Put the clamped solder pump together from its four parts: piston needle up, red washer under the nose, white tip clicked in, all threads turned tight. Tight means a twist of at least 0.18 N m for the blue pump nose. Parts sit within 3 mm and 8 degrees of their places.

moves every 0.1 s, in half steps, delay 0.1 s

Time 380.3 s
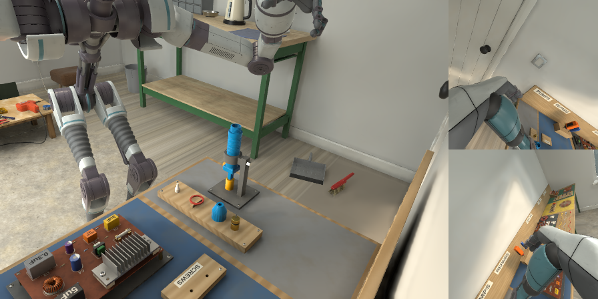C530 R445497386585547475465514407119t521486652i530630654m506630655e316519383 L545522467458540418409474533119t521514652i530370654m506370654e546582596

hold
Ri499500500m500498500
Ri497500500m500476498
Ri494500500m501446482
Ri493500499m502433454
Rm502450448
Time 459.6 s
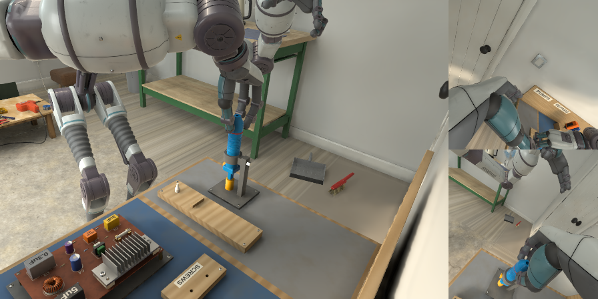C530 R513575410499600500568500573023t521535653i534579654m508579654e389531379 L545522467458540419409474533119t521514652i530370654m506370654e546581596

R500498500498580499500t502521494i498490497m500491497e444432499
R500498500499576498500t502524493i498488497m500490496
R502498501499572498500t503526491i498487496m500489495
R502498501499572498500t503528491i498486496m500488495e484424517
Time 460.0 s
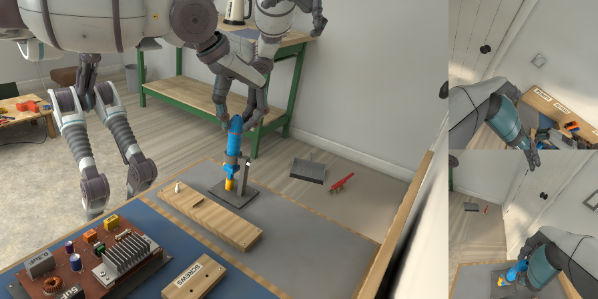C530 R513575410499600500597501525023t521535653i533579654m509579654e378518379 L545522467458540418409474533119t521514652i530370654m506370654e546582596

R502498499499572498500e498440517
R502500501500574500500t503527492i498487496e512484507
R502500499500576500500t503521494i498490497m499491497e526528497
R502500499498582501500t506524493i498489497m499489496e544530501
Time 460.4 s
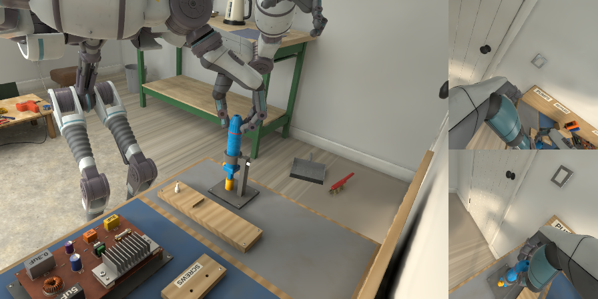C530 R513575410500600501596501474023t517535653i534578654m509579654e377509381 L545522468458540418409474533119t521514652i530370654m506370654e546582596

R501500498498590501500t509527491i498488496m499487495
R502500499498588501500t511529491
R502498499498576501500t513529491e566472528
R501498498499556502500t515528491m499487495
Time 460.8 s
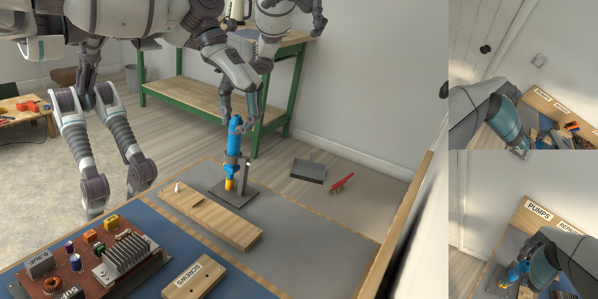C530 R513575410501600501565500424021t512536652i534576654m509579654e387511383 L545522467458540418409474533119t521514652i530370654m506370654e546582596

R499498498499530502500t517528491
hold
Rt520528491m499485494
hold
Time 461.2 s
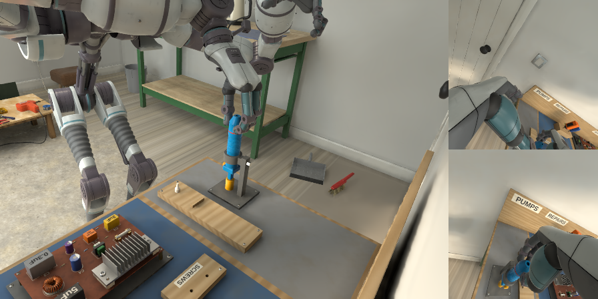C530 R513575410501600500551499414020t511537652i535575654m509579654e393508386 L545522467458540418409474533119t521514652i530370654m506370654e546581596

R499498498501494502500t512516497i498494498m500492497
R499500498501476502500t501501500i500499500m500499500e479504491
R499500498501462502500t499500500i500501500m500501500
R498500499501454502500t499500500
R498496499500462500500t499501499i500501500m500501500
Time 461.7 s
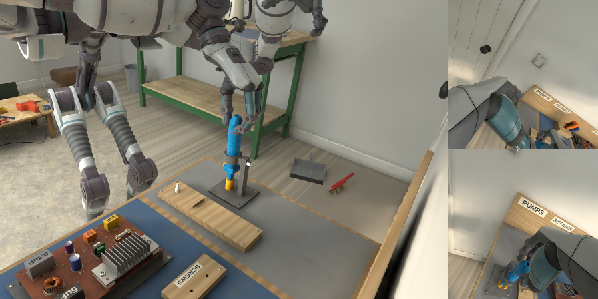C530 R513575410500600499564499423024t512534652i535576654m509580654e390509384 L545522467458540418409474533119t521514652i530370654m506370654e545581596

R498488501502478499500t499500499m500502500e480500495
R498476501t500497499i500504500m500505500
R501460502t505492500i499510500m500508500
R501452502t508490501i498515500m500510500
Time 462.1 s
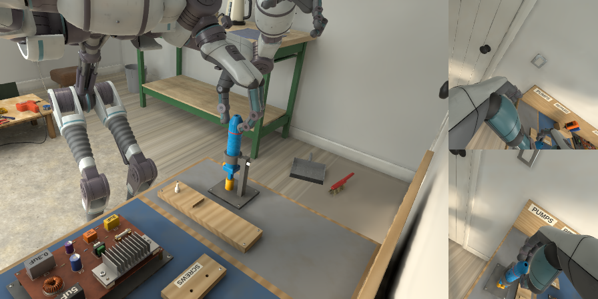C530 R513572410500600500577500436027t511533652i535579654m509582654e385510383 L545522467458540419409474533119t521514652i530370654m506370654e546582596

R500452500t508489501i499514500m500511500
R500464500t505492501i499509500m500508500
R500482500t503495501
hold
